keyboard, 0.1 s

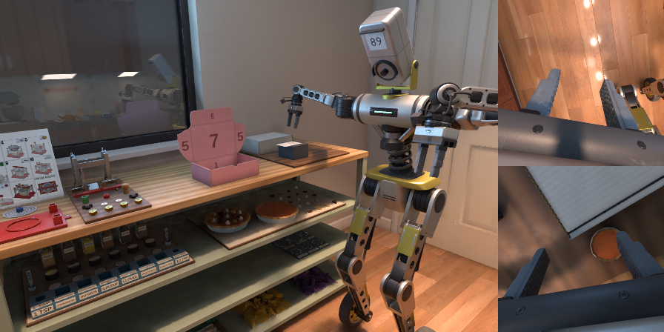R 246 310 1994, -21 98 -6, -30 0 95, 84. L 478 279 882, -22 96 -16, -20 11 97, 51. Base. Camera 453, -1 27 96, 100 4 0

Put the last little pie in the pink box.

R> d10 f9 w16 e2
